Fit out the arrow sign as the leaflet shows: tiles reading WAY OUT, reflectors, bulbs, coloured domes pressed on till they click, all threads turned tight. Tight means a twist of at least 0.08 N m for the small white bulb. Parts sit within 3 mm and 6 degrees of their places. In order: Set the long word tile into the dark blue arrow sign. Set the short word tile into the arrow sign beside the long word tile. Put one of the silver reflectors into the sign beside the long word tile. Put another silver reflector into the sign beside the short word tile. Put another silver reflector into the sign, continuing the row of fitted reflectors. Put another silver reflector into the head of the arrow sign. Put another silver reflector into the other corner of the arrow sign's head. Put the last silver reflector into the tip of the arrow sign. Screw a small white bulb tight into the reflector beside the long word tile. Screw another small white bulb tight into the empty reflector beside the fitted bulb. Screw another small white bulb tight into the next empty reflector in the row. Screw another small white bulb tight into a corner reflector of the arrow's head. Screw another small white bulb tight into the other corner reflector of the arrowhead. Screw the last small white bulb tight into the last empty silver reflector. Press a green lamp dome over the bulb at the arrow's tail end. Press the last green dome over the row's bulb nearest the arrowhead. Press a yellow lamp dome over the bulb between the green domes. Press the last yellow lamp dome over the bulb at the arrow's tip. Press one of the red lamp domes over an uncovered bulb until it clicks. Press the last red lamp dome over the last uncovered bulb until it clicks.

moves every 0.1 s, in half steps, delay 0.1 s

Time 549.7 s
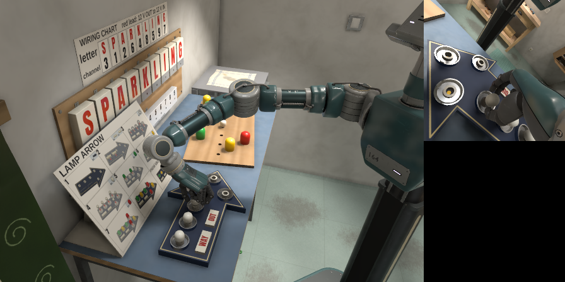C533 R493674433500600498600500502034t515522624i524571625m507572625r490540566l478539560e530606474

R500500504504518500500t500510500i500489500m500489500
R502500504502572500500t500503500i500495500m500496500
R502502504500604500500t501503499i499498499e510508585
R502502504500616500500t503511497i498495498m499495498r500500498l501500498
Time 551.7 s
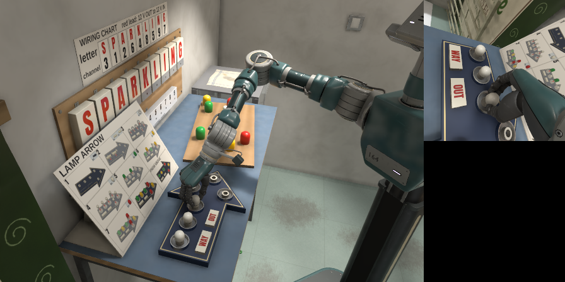C533 R494674433501600500417501445019t515530624i525564625m506564625r490542557l478541552e546596515

R504500496500598500500e469502450
R502500494500606500500
R502500494500612502500e461500421
R502500496500614500500
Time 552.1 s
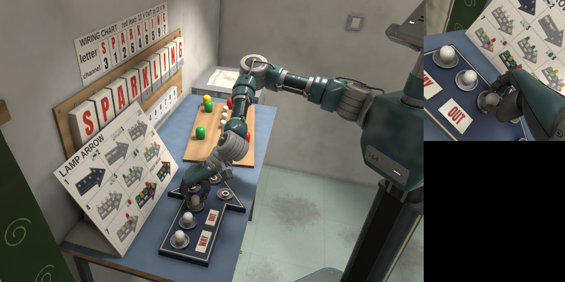C533 R494674433501600500400501509019t515530624i525564625m506563625r490542556l478541551e539597504

R500500496500616500500
R500500496500616500500e477516422
R502500496500610500500t501516495i498491497m500492496r499501500
R502500496500570498500t501506499i499497499m500497499r500501500
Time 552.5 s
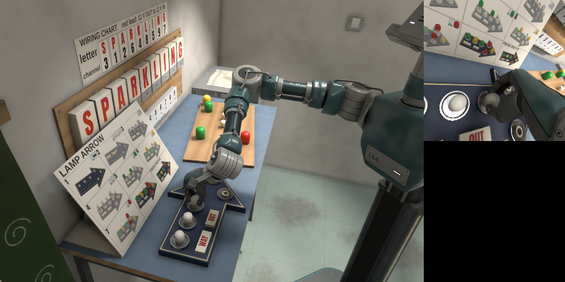C533 R493674433500600499440500580019t515529624i525563625m506563625r490542556l478541551e532599485

R502500496500522498500t501500500i500501500m500501500r500499500
Rt501499500i500501500r500499500
R502500496500492502500t500498500i500501500m500501500
R502500498500458502500t500498500i500502500m500502500
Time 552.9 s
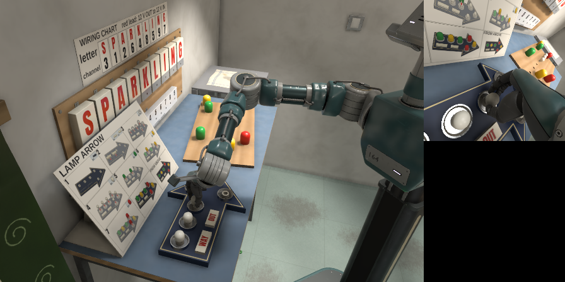C533 R493674432500600500466500594022t515528624i525565626m506565625r490542556l478541551e531601479

R502500498502414500500t500495500i500505500m500505500r500500501l500500501e515478569
R502500500502390500500t500495500i499506500m500506500r500500503l500500503
R504500500502386500500i499504500m501504500r500499504l500499503
R504500500500386502500r500499507l501498505e541490609
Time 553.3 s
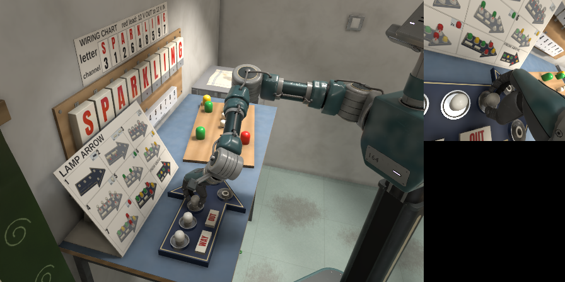C533 R493674432501600500424500565032t515524624i524570626m506570625r490542558l478541552e533598488

R504500500500386502500l501499503
R504500500500388500500r500500504l500500503
R502502500500392500500r500500502l500500502e549500583
R502500502498406502500e540490561
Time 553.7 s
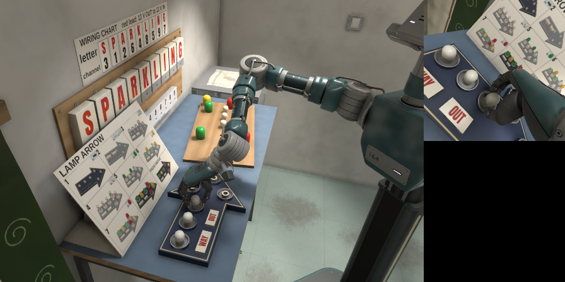C533 R494674432501600501401501488035t515522624i524572626m506572625r490541564l478540557e541597508

R500498500498424502500r500500501l501500501
R500500500500434500500l501500501
R498502500500438500500
R498500500498440500500
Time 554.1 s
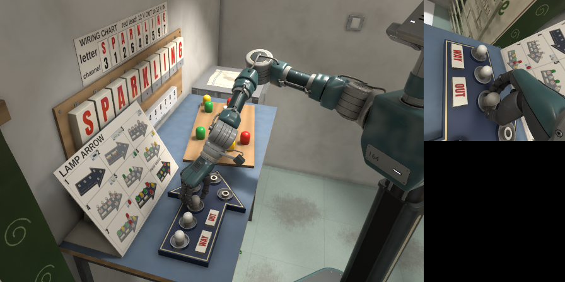C533 R495674433500600501425501434035t515522624i524572626m507572625r490541566l479539559e546594515

R500500500500442500500e507520513
R500500498500444500500
R502504498500440500500
R502502498500432500500
